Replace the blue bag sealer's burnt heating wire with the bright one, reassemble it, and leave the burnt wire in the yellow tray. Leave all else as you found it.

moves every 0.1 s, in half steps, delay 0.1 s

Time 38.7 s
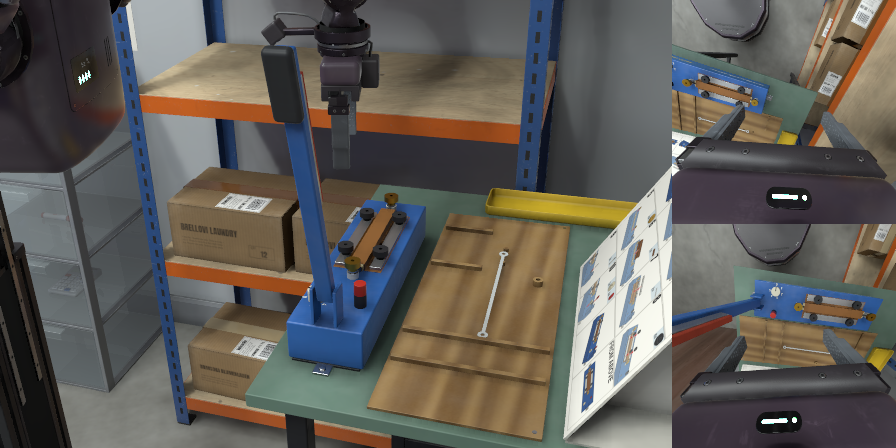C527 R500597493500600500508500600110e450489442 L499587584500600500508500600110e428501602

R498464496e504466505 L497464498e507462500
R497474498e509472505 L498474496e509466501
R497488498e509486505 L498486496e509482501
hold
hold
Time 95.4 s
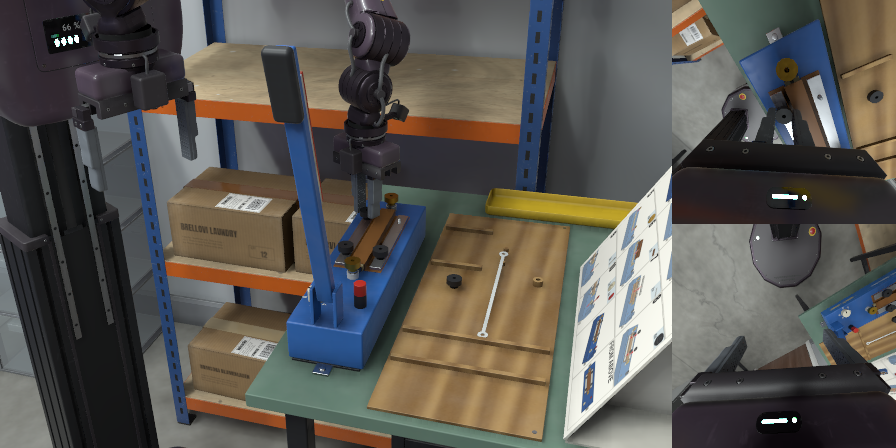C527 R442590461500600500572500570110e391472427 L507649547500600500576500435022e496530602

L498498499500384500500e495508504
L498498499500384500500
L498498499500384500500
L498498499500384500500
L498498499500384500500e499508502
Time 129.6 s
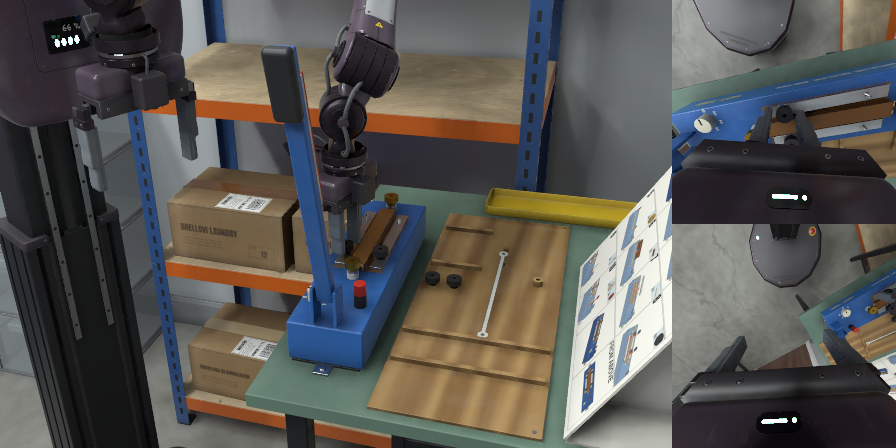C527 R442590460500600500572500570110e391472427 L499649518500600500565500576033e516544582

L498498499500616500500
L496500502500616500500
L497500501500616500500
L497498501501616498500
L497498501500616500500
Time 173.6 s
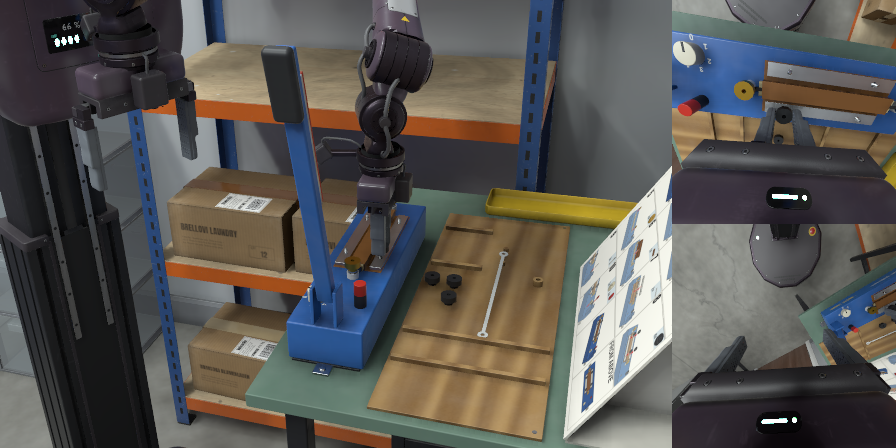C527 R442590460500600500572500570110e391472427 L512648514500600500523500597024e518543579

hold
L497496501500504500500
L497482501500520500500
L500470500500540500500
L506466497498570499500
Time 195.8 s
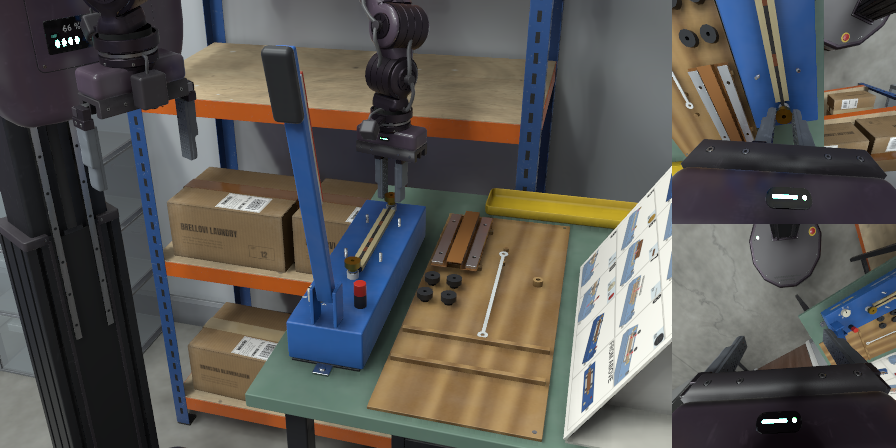C527 R442590460500600500572500570110e390472427 L518647558500600500415500553022e490528606

L497498501500386500500e495510504
L497498501500384500500
L497498501500384500500e496514502
L497498501500384500500
L497498501500384500500e496512502
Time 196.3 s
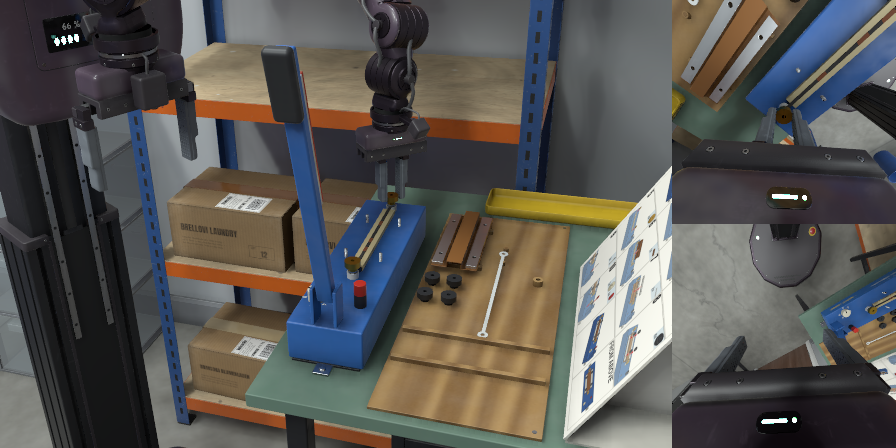C527 R442590460500600500572500570110e391472427 L518647558500600500412500452022e488530607

L497498501500384500500
L497498501500384500500e493514505
L497498501500384500500
L497498501500384500500
L497498501500384500500e498514503
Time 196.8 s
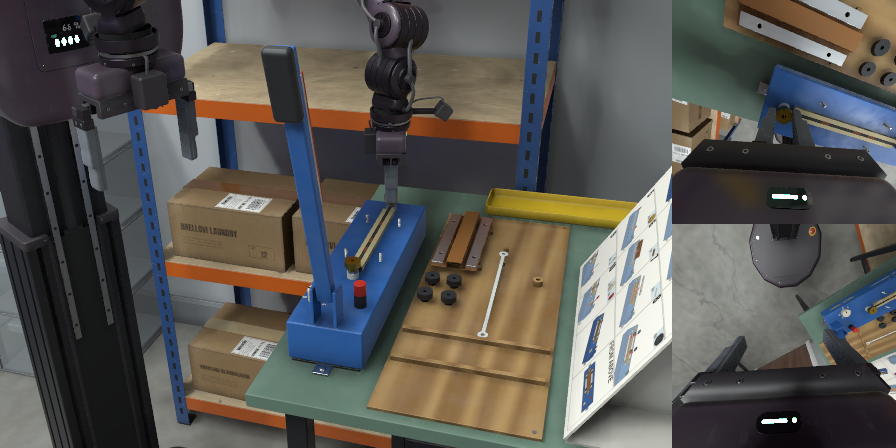C527 R442590460500600500572500570110e391472427 L518647558500600500505500400022e486533608

L497498501500384500500
L497498501500384500500e494516503
L497498501500382500500
L497498501500384500500e492518502
L497498501500384500500
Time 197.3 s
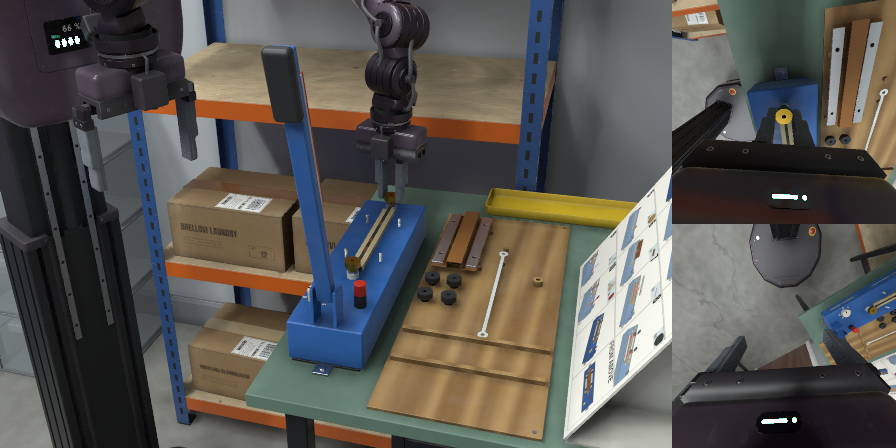C527 R442590460500600500572500570110e390472427 L518647558500600500592500461022e484536609

L497498501500384500500
L497498501500384500500e493518500
L497498501500384500500
L497498501500384500500e492518502
L497498501500384500500
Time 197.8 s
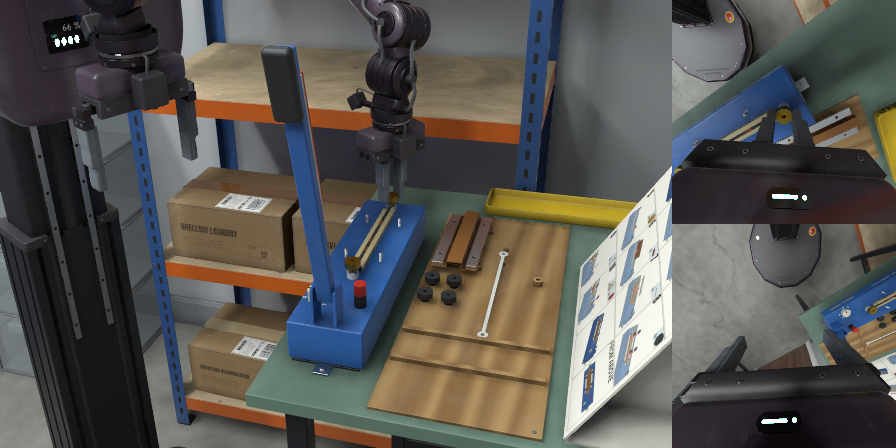C527 R442590460500600500572500570110e391472427 L518647558500600500575500566022e481540610

L497498501500384500500e488518505
L497498501500388500511
L497498501500406500500e489518503
L497498501500434500500
L497498501500490500500
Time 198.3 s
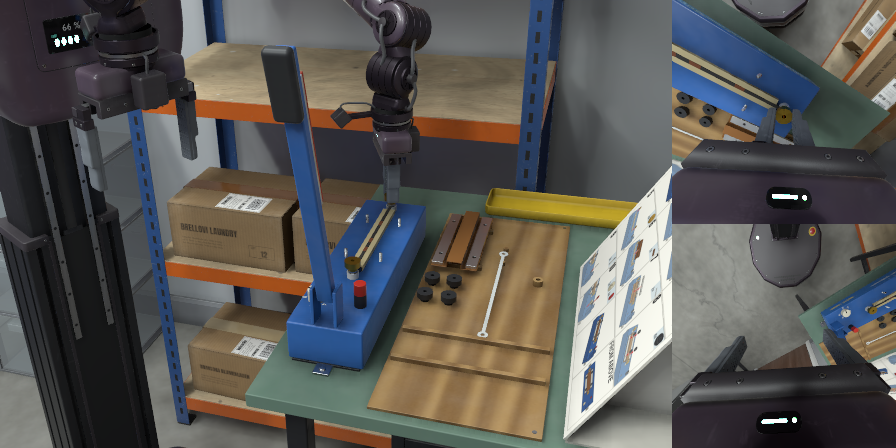C527 R442590460500600500572500570110e391472427 L518647558500600500480500598022e478545611

L497498501500544500500
L498498499500582500500e509488501
L498498499498606499500
L497498498500616500500e513484498
L497498498500616500500
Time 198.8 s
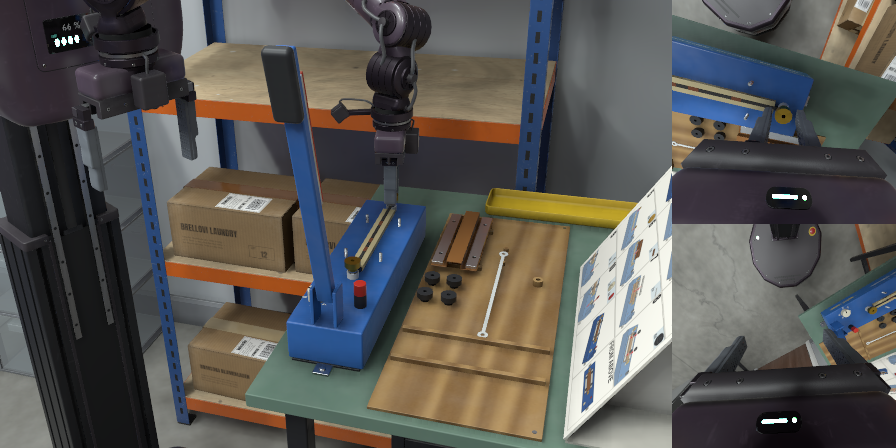C527 R442590460500600500572500570110e391472427 L518647558500600500525500597033e479543611

L498498499500616500500
L497498501500616500500e513482498
L497498501498616499500
L497498501498616499500e506486497
L496498500501616498500e508490498
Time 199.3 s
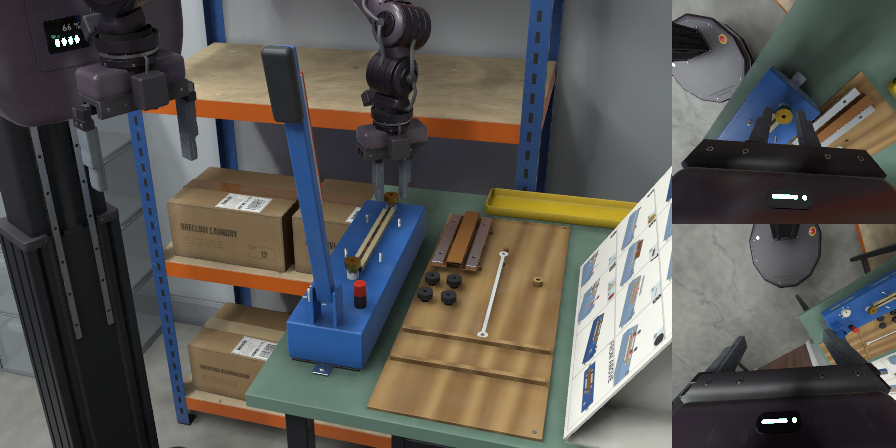C527 R442590460500600500572500570110e391472427 L518647558499600500598501519033e483538610

L498498499501616498500
L498498499500616500500e512488495
L497498501500616500500
L497498501500616500500e506490497
L497500501500616500500
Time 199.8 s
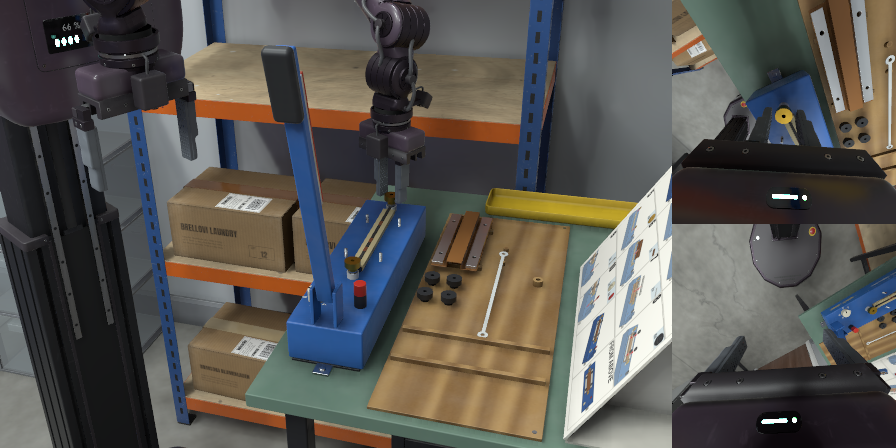C527 R442590460500600500572500570110e391472427 L518647558500600500560500420033e485534609

L498498499498616499500e506492497
L497498501500616500500
L497498501500616500500
L497498501500616500500e510492494
L498498499498616499500
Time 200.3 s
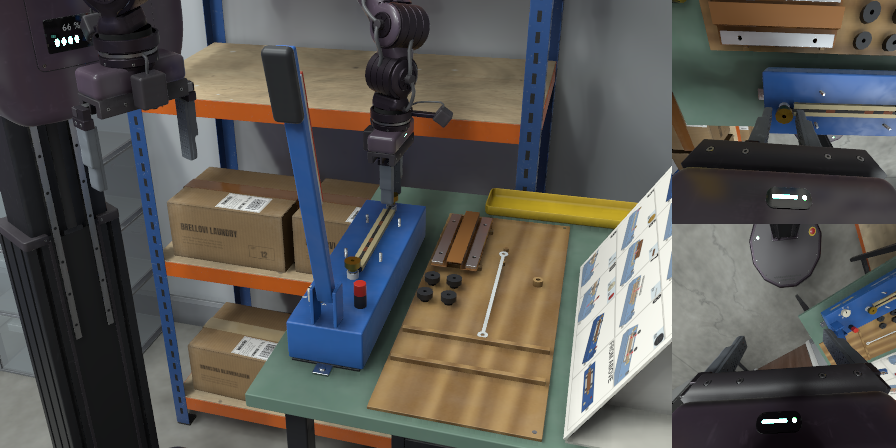C527 R442590461500600500572500570110e391472427 L518647558500600500454500411033e488531607

L498498499498616499500e504494498
L497498501500616500500
L497498501500616500480
L496498500500616500500e507496495
L498498499500608500500
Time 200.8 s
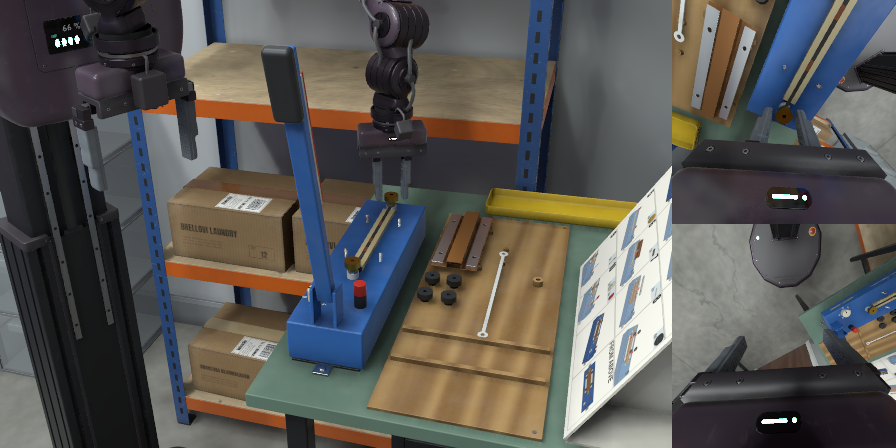C527 R442590461500600500572500570110e391472427 L518647558500600500400500503033e489528606

L497498501500566500500
L497500501
hold
hold
L497500501500500500500
hold
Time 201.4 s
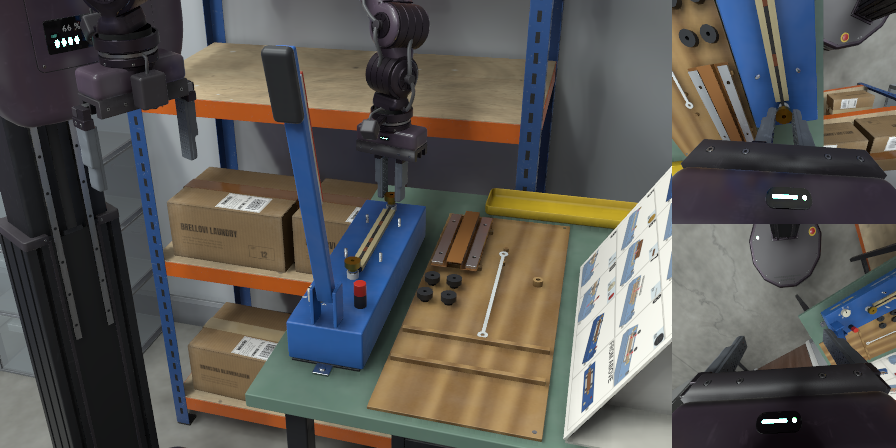C527 R442590460500600500572500570110e391472427 L518647558499600500415500553022e490528606

hold
L497500501500450500500
L497500501501400498500e495508504
L497500501501384498500
L497500501500382500500e492508507
L497500501500382500500
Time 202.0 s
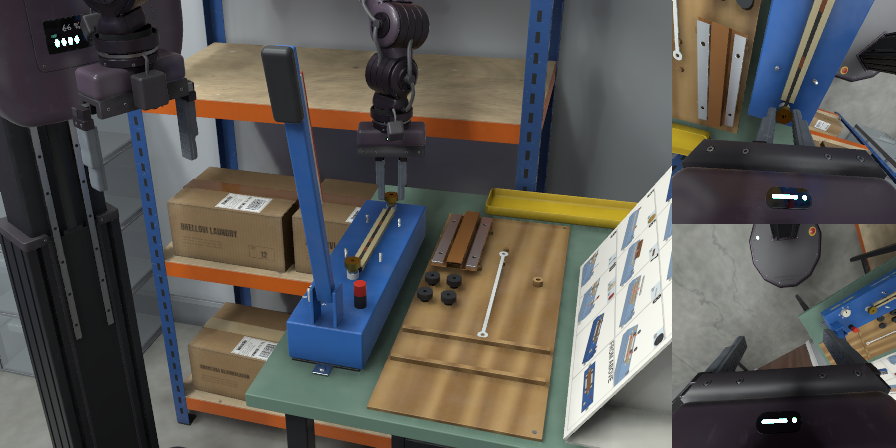C527 R442590460500600500572500570110e391472427 L518647558500600500400500496022e489529606

L497500501500382500500e493510505
L497500501501382498500
L497500501501384498500e493510505
L497500501500384500500
L497500501500384500500e493514505
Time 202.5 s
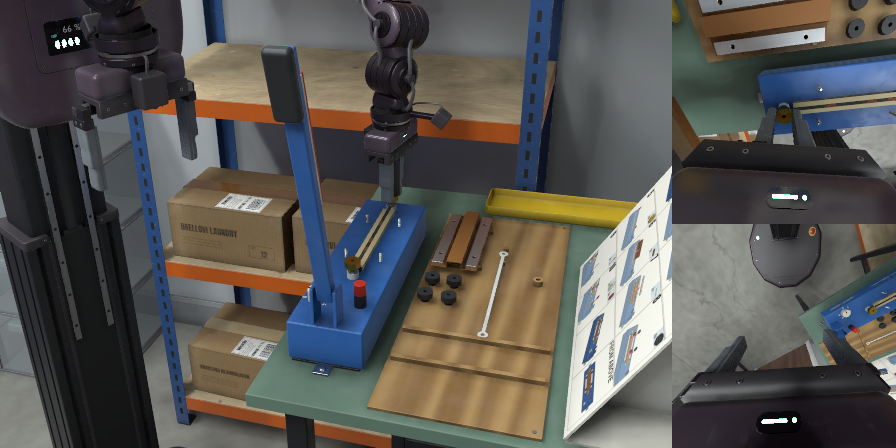C527 R442590460500600500572500570110e390472427 L518647558500600500461500408022e487532608

L497500501500384500500
L497500501500384500500
L497500501500384500500e495514504
L497500501500384500500
L496500500500384500500e494514503
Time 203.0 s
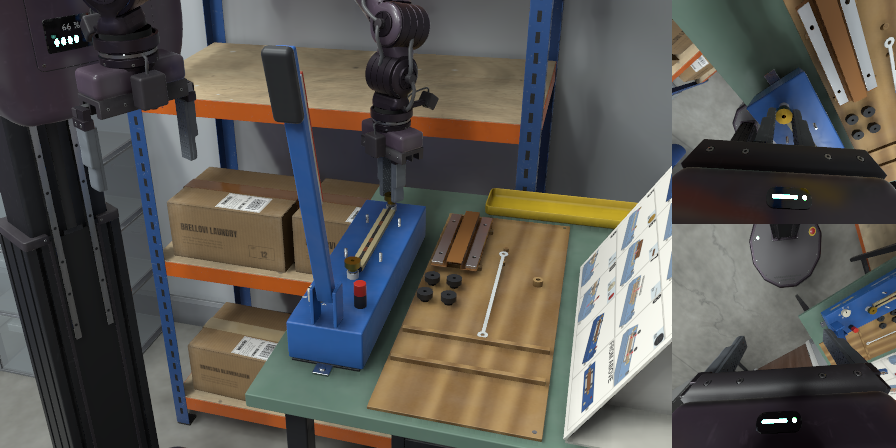C527 R442590460500600500572500570110e391472427 L518647558500600500566500425022e485535609

L497500501500384500500
L497500501500384500500e495514501
L497500501500384500500
L497498501500382500500e491516504
L497498501500384500500e488520505
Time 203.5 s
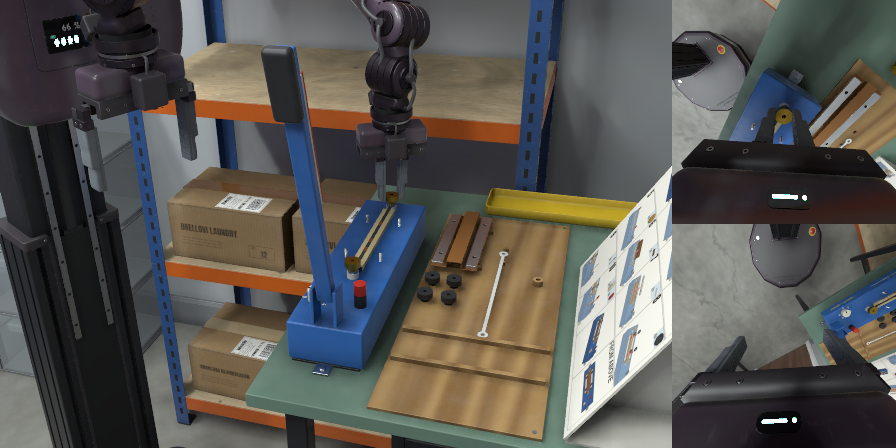C527 R442590460500600500572500570110e391472427 L518647558500600500596500527022e482538610

L497500501500384500500
L497500501500384500500e493518500
L497500501500384500500
L497498501500388500511e490520501
L497500501500406500500
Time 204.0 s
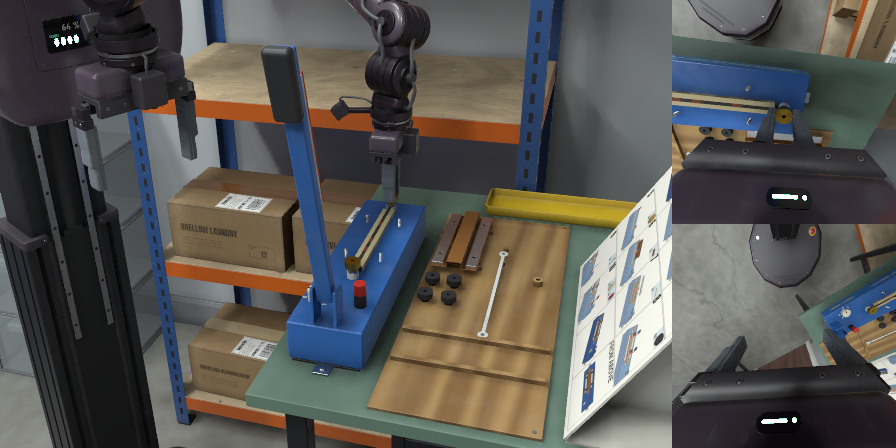C527 R442590460500600500572500570110e391472427 L518647558500600500517500598022e479543611

L497500501500436500500
L497500501500490500500e501506498
L498498499500542500500
L498498499500582500500
L498498499500608500500e513484498
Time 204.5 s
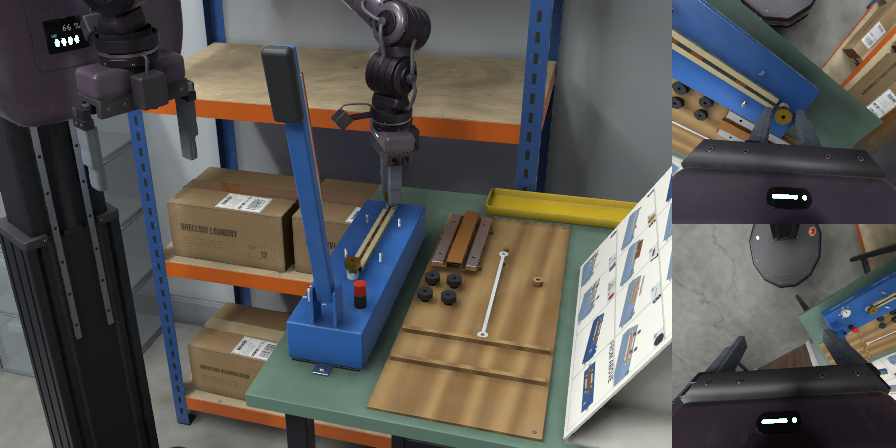C527 R442590461500600500572500570110e391472427 L518647558500600500484500599033e478545611

L497498501500616500500
L497496501498616499500
L496498500500616500500e512486495
L498498499500616500500
L498498499500616500500e512488495
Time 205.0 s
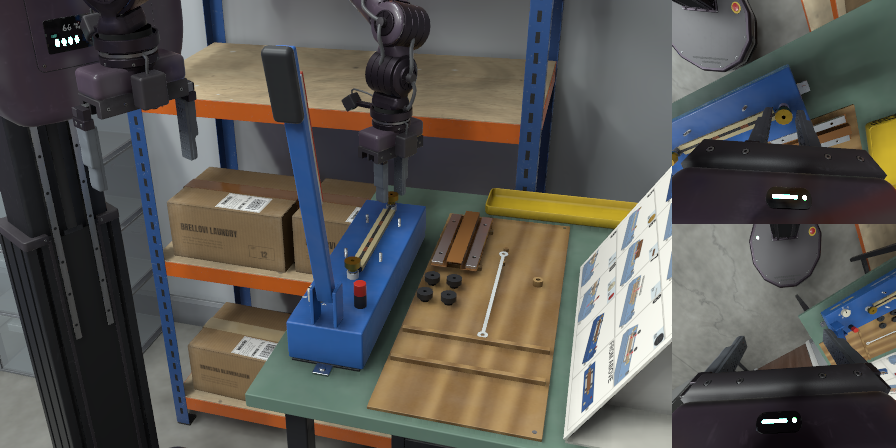C527 R442590460500600500572500570110e391472427 L518647558500600500580500560033e481540610

L497498501500616500500
L497498501500616500500
L496498500500616500500e509488496
L498498499498616499500
L497498501498616499500e508490498
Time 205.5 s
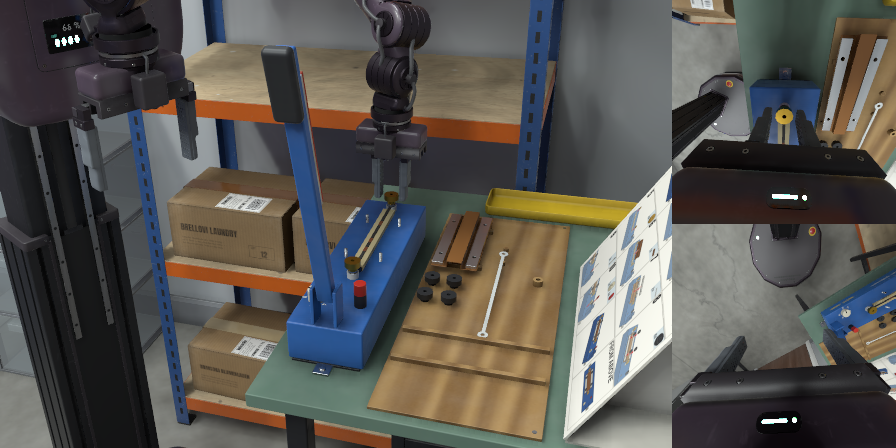C527 R442590460500600500572500570110e391472427 L518647558499600500589501454033e485536609

L497500501501616498500
L498498499501616498500e509492496
L498498499500616500500
L497498501500616500500
L497498501500616500500e507490495
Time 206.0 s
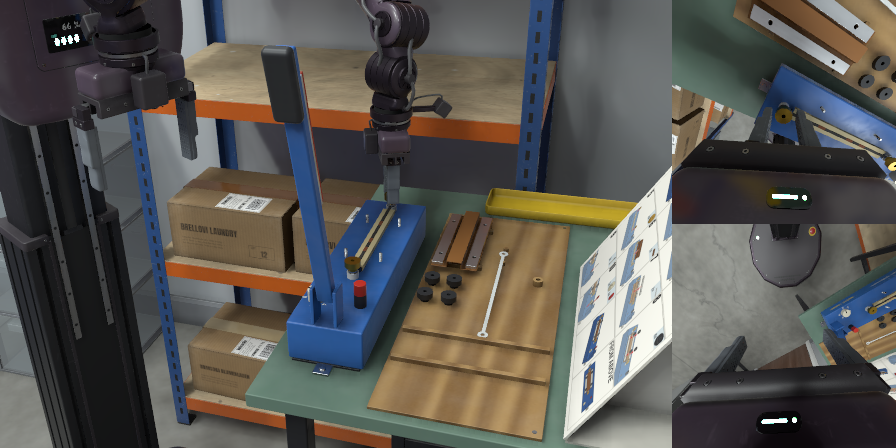C527 R442590460500600500572500570110e391472427 L518647558500600500497500400033e487532608

L497498501500614500500
L497498501500616500500e503494499
L497498501500616500500
L497500501500616500500
L497500501500616500480e507492495
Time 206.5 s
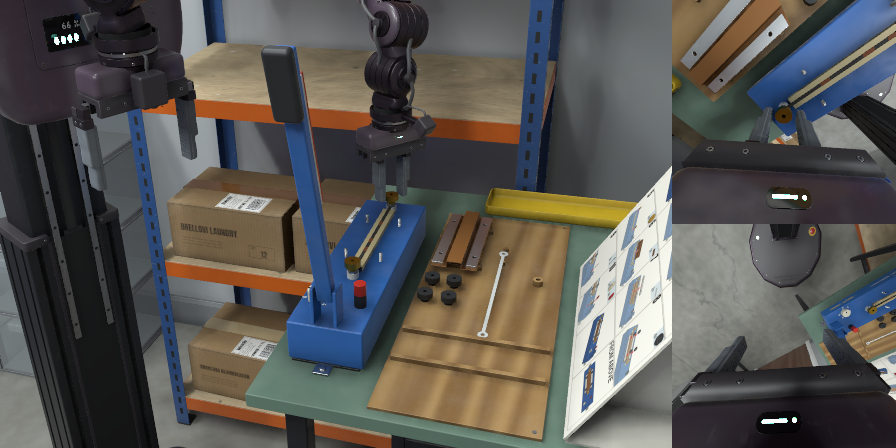C527 R442590460500600500572500570110e391471427 L518647558500600500409500460033e488530607

L498498499500616500500
L497498501500608500500e504494498
L496498500500566500500
L496498500500522500500
hold
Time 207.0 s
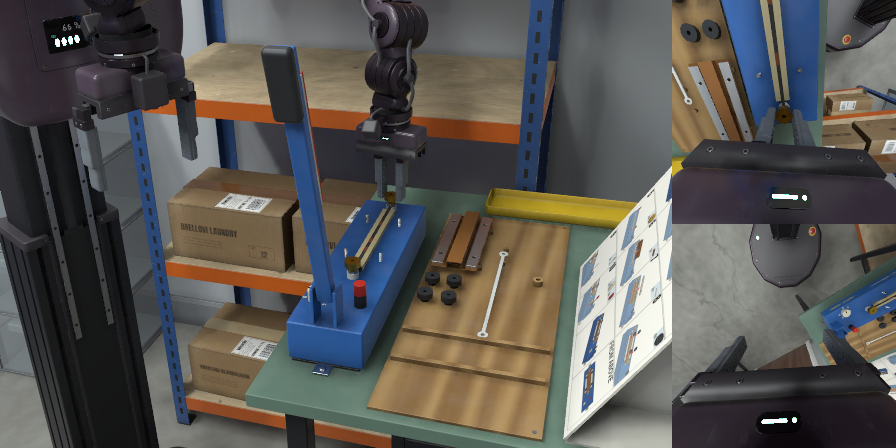C527 R442590460500600500572500570110e391472427 L518647558500600500414500551023e490528606

hold
hold
hold
L496498500500450500500
L496498500500400500500e495506504
L496498500500386500500
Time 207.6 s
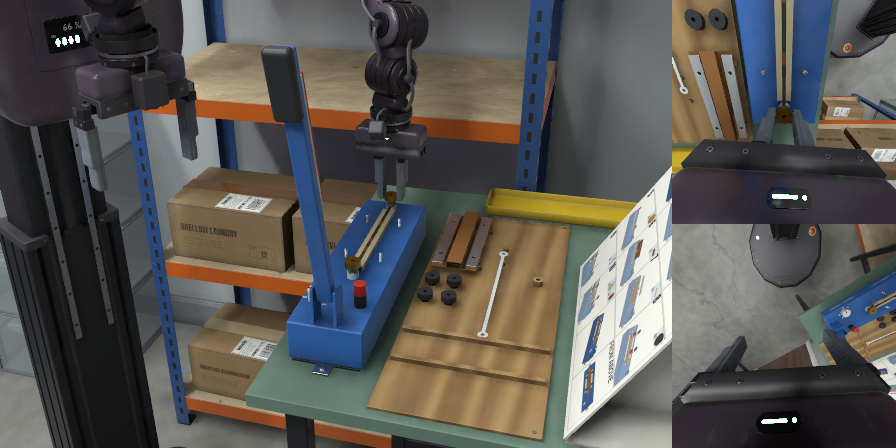C527 R442590460500600500572500570110e391472427 L518647558500600500404500529023e490528606

L497498501500386500500e495512504
L497498501500388500500
L497498501500388500500
L497498501500388500500e493514505
L498498499500388500500
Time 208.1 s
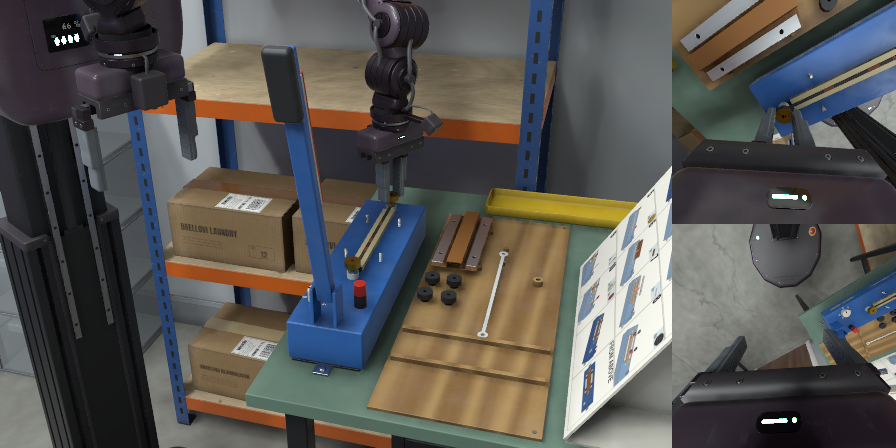C527 R442590460500600500572500570110e391472427 L518647558500600500430500428023e488530607

L497498501500388500500
L497498501501388498500e496510502
L497498501501388498500
L497498501500388500500e494510503
L497498501500388500500
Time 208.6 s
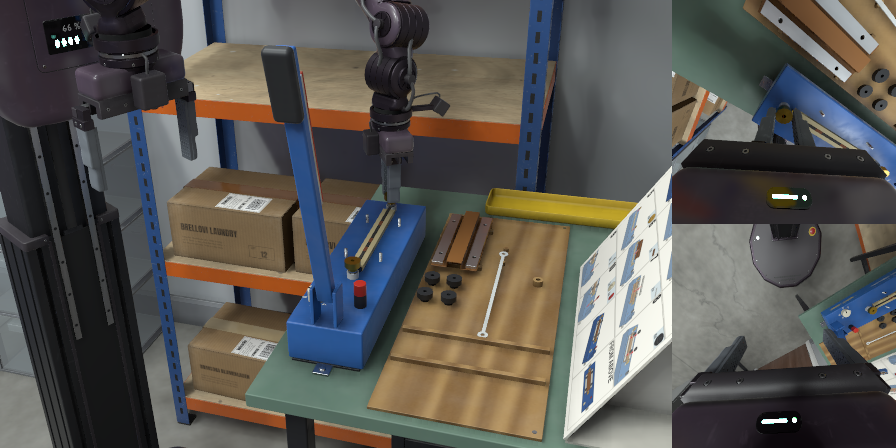C527 R442590460500600500572500570110e391472427 L518647558500600500530500405023e486533608

L497498501500386500500e493516505
L497498501500386500500
L497498501501388498500e495512501
L497498501500390500500
L497498501500388500500e494514503
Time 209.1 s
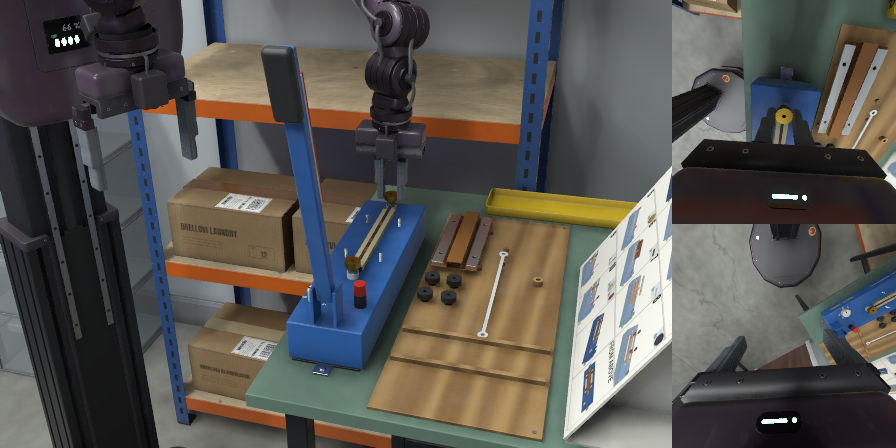C527 R442590460500600500572500570110e391472427 L518647558500600500599500483023e484536610

L497498501500388500500
L497498501500388500500e492518502
L497498501500388500500
L497498501500388500500e492518502
L497496501500388500500
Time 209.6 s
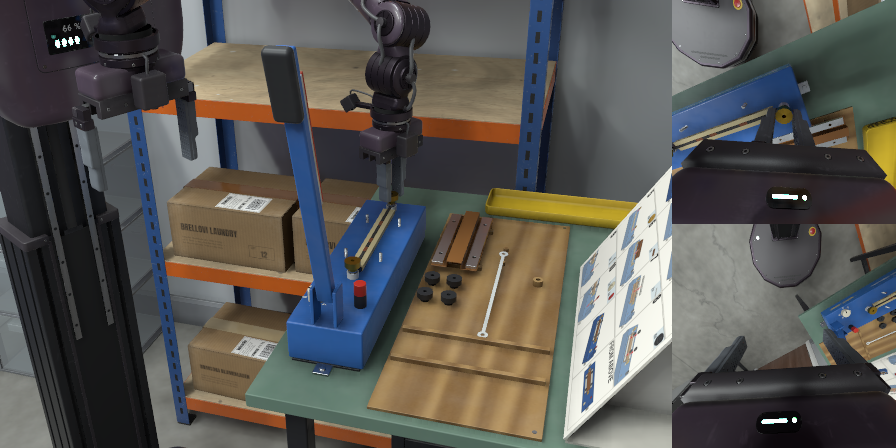C527 R442590460500600500572500570110e391472427 L518647558500600500561500579023e481540610

L497496501500388500500e490520501
L496496500500386500500
L496494500500392500500e491520499
L497494501500434500500
L497496501500478500500
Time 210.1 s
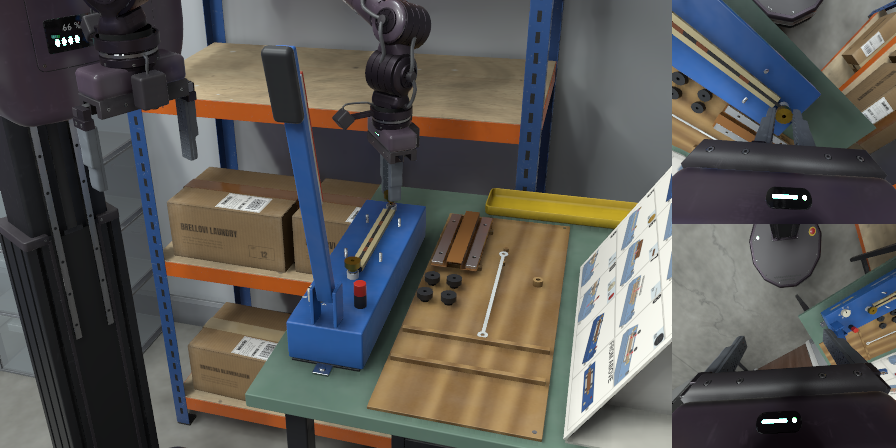C527 R442590461500600500572500570110e391472427 L518646558500600500464500593023e478545611

hold
hold
L498482496500518500500
L499466490500538500500e514472499
L506470466500566500500e542474487
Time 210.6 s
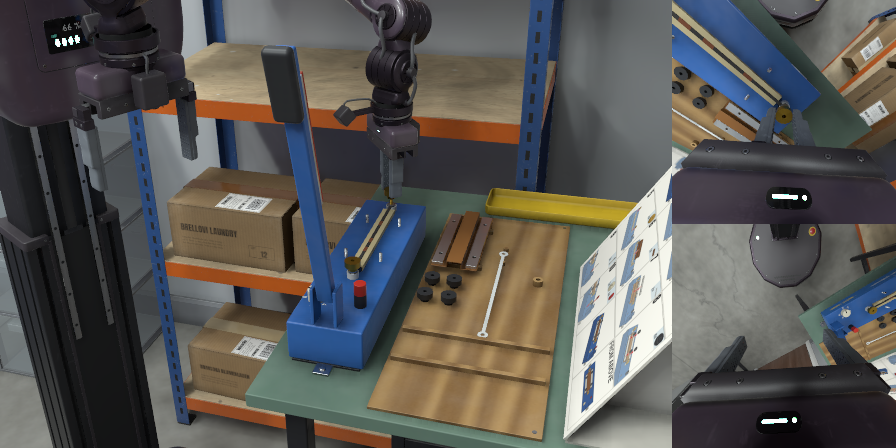C527 R442590461500600500572500570110e391472427 L518644558500600500470500595023e477545611

L512482440500592500500e574472471
L518492425500602500500
L518498418500604500500
L519498416500604500500
L517498419500604500500
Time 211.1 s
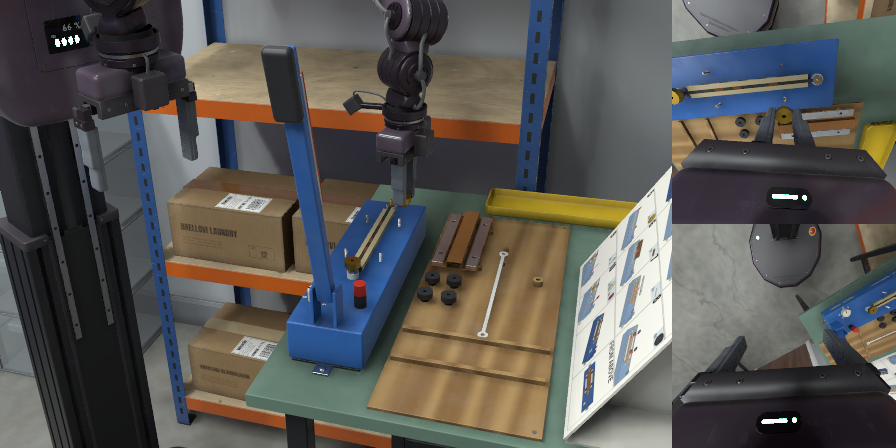C527 R442590460500600500572500570110e391472427 L523641539500600500556500583023e496539602

L517496419498604499500
L516496421498604499500
L517498419500606500500
L518498418500604500500e557496418
L518498418498604499500e548490417
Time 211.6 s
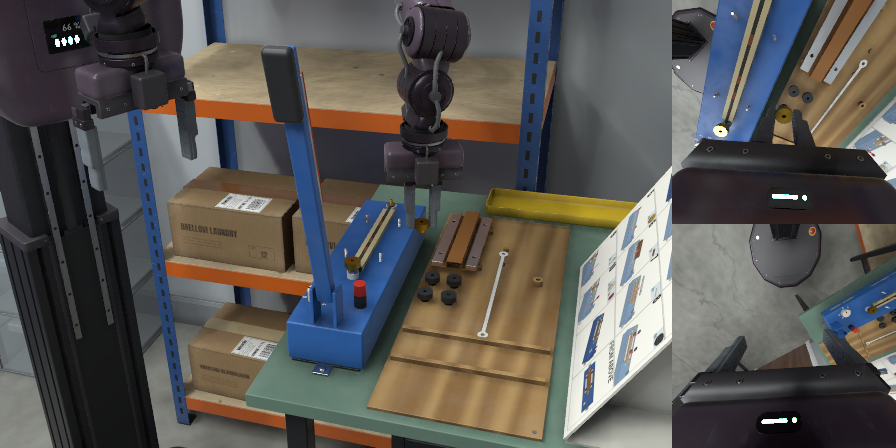C527 R442590461500600500572500570110e391472427 L528641516499600500600501495023e515538583

L518498420498604499500
L515508430500606500500
L511520442500606500500
L508536458498604499500e518502437
L503552474498604499500
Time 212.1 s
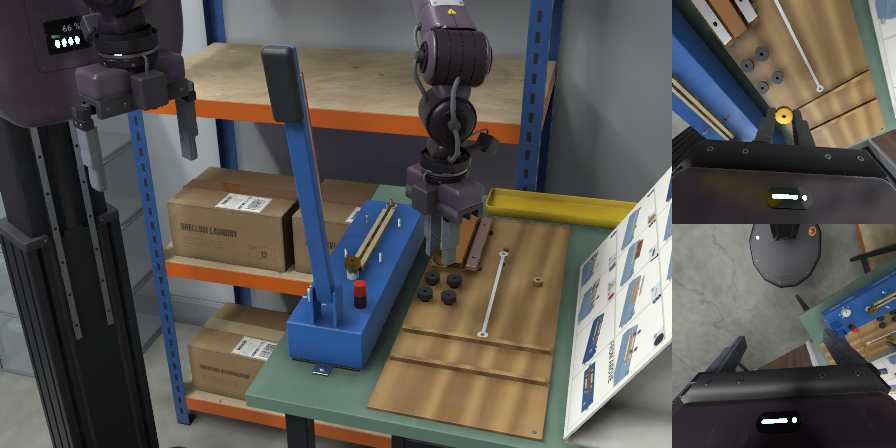C527 R442590460500600500572500570110e391472427 L533644497499600501548501412023e526537562

L502564489498600499500e506528466
L498568499498590499500e504532470
L497554501498562499500e502520476
L497538501498532499500
L497530501498514499500e499524490
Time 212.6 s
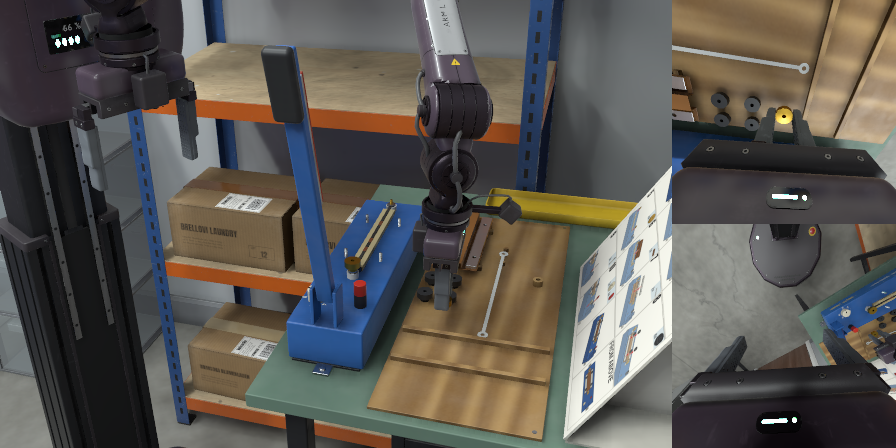C527 R442590461500600500572500570110e391472427 L534661494500600500473500404023e528542551

L497526501e498526496
L496516502e499518495
L497504501500500500511e500510493
hold
hold
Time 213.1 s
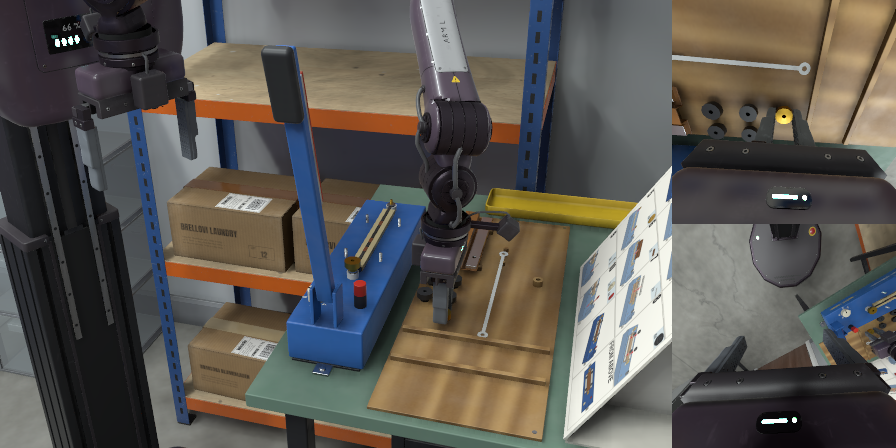C527 R442590461500600500572500570110e391472427 L534666495500600500469500405023e527546550

hold
hold
hold
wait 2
L497474501
L496444502501500498489
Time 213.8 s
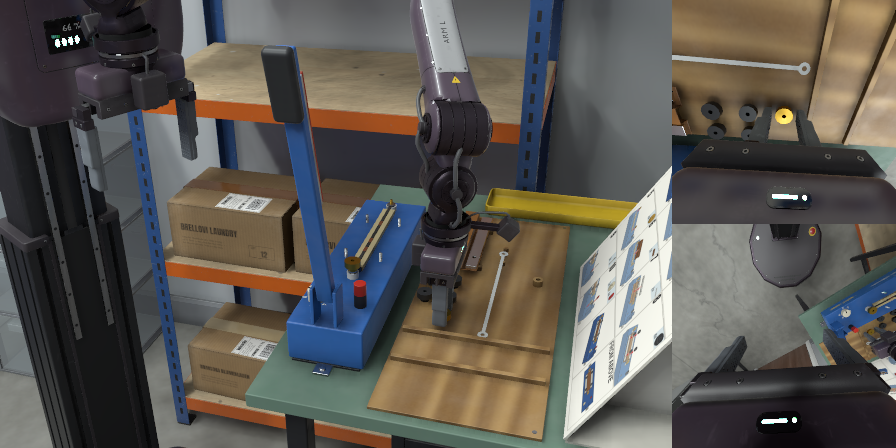C527 R442590460500600500572500570110e391472427 L534666495500600500469500405034e527547550

L496414507
L493400519
L483422557
L474456596
L469482616
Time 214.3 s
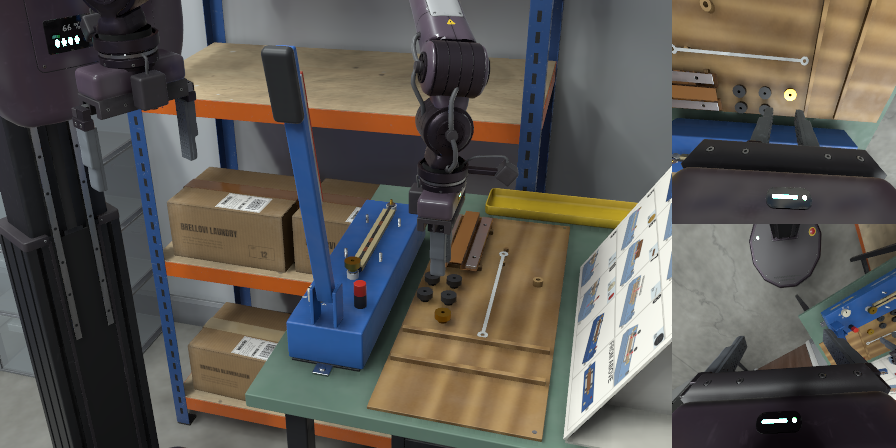C527 R442590460500600500572500570110e391472427 L532646501501600500469500405023e525539564

L468496623
L467500620
L467498617
L467498617e397502593
L468500615e391504580
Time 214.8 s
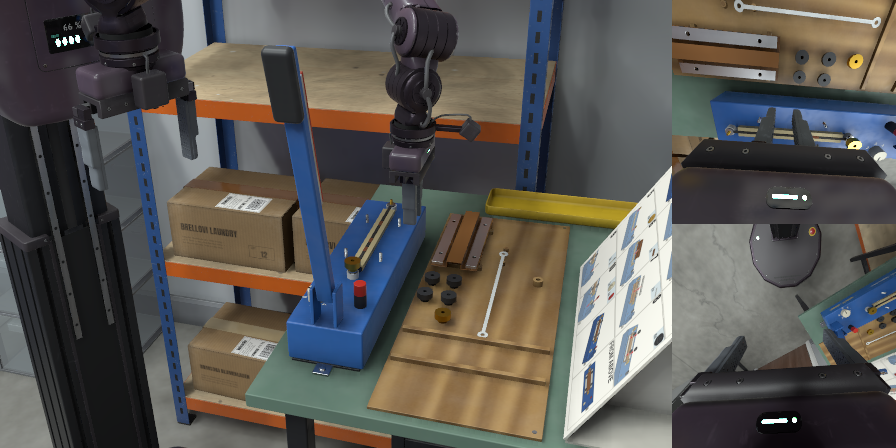C527 R442590461500600500572500570110e391472427 L524643534501600500469500405023e505538596

L471510601e408498555
L477520584e434492534
L488526544e475496511
L497526512
L500520500
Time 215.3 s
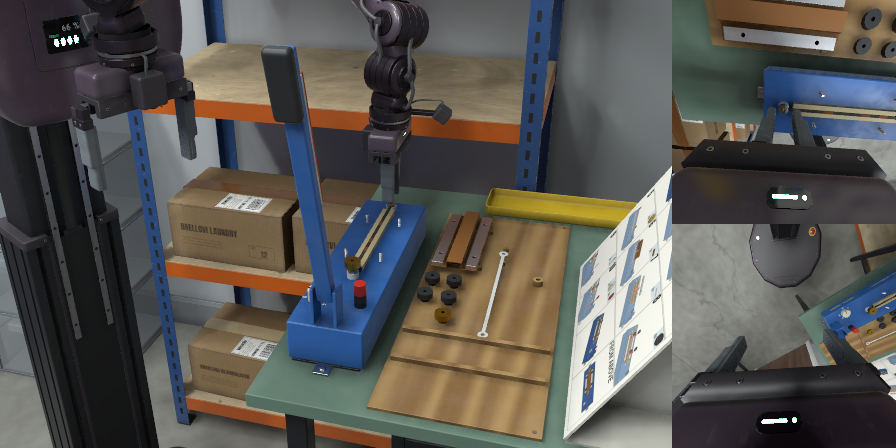C527 R441590461500600500572500570110e391472427 L518647558500600500469500405023e483538610

L498512499
hold
hold
hold
hold
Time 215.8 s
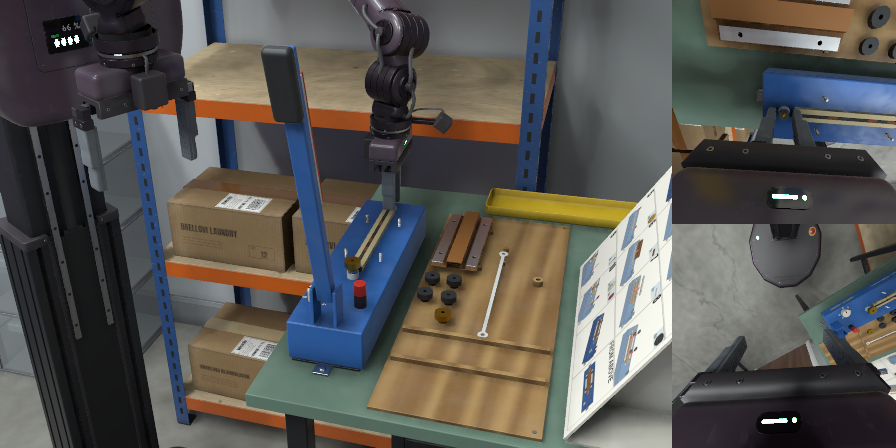C527 R442590460500600500572500570110e391472427 L518650558500600500469500405023e485538609

L496502500500500500488
hold
hold
hold
hold
hold
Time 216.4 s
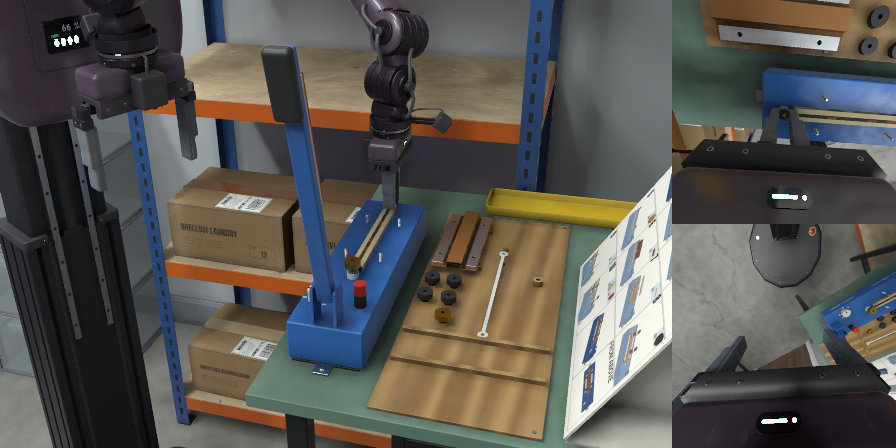C527 R442590460500600500572500570110e391472427 L518650558501600500469500405013e485538609

hold
L497502501500498500497
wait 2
L497492501
L497482501
L497476501
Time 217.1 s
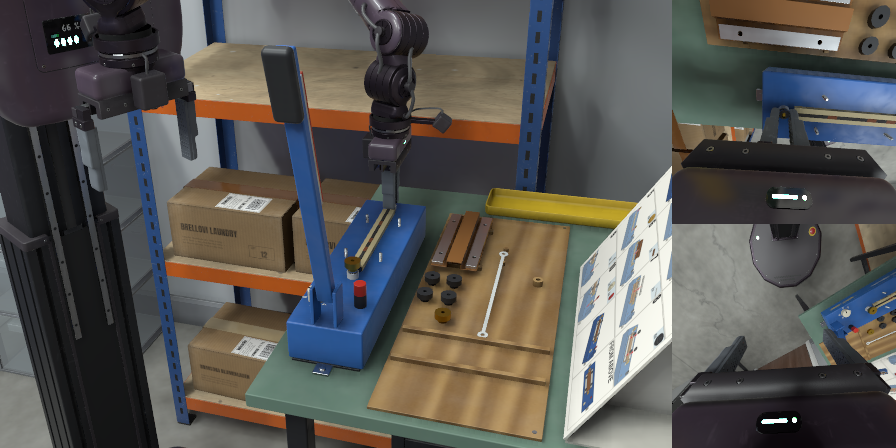C527 R442590460500600500572500570110e391472427 L518650558500600500470500405013e485537609

L497474498
L498476483
L503478463
L508486426e562514469
L514494397
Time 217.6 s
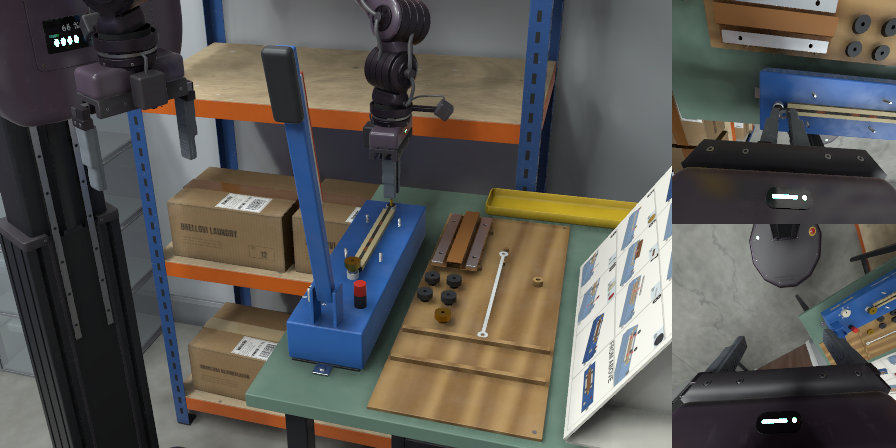C527 R442590461500600500572500570110e391472427 L519644554501600500470500405013e485537609

L517498383
L515498382
L514498381
L513498383
L513496383
